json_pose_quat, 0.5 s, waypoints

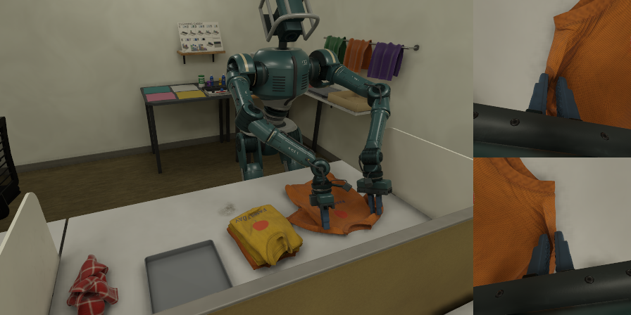R 609 -109 32, 38 -1 -93, 86 -36 35, 9. L 609 120 29, 37 1 -93, -86 -36 -35, 13. Base. Camera 1232 -681 706, -83 32 -46, 36 93 0
{"right": {"position": [0.609, -0.109, 0.032], "rotation": [0.111, 0.811, 0.552, 0.156], "gripper": 0.009}, "left": {"position": [0.609, 0.120, 0.029], "rotation": [0.109, -0.811, 0.554, -0.154], "gripper": 0.013}, "base": [0.000, 0.000, 0.000]}

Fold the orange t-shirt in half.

{"right": {"position": [0.609, -0.109, 0.034], "rotation": [0.112, 0.812, 0.552, 0.156], "gripper": 0.034}, "left": {"position": [0.609, 0.120, 0.031], "rotation": [0.109, -0.811, 0.553, -0.154], "gripper": 0.034}}
